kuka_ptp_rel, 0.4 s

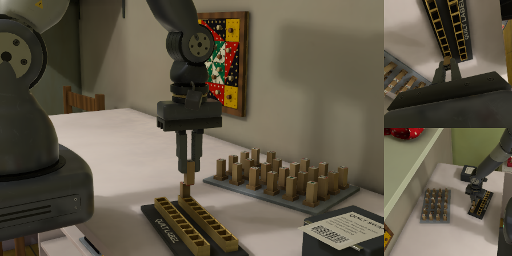R joints 7 33 118 0 29 -86, 366 -35 99, 0 0 -100, -98 19 0, 15. Torso joints 580. Base. Camera -77 -730 351, 53 82 -21, 84 -54 1

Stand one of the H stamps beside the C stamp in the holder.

PTP_REL {A1 -0.26, A2 3.26, A3 -0.13, A4 0.02, A5 -3.13, A6 0.23}
GRIP(0.0)
